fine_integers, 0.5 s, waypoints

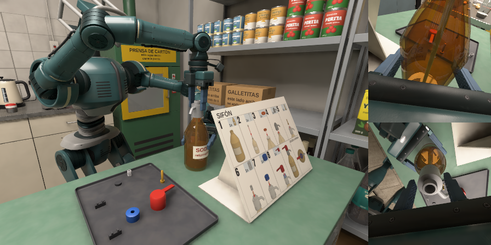R 531 -7 245, -1 0 -100, 87 -49 -1, 54. L 532 -12 98, 4 -97 -25, -100 -4 -1, 92. Base. Camera 783 -618 382, -43 86 -29, 89 45 1
53121,-692,24461,-27007,-15882,77,5413,53237,-1156,9795,14231,-13770,11145,9224,0,0,0

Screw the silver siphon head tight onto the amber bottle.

53192,-653,25753,-24186,-19946,84,5413,53261,-1156,9806,14265,-13708,11132,8234,-27,-12,0
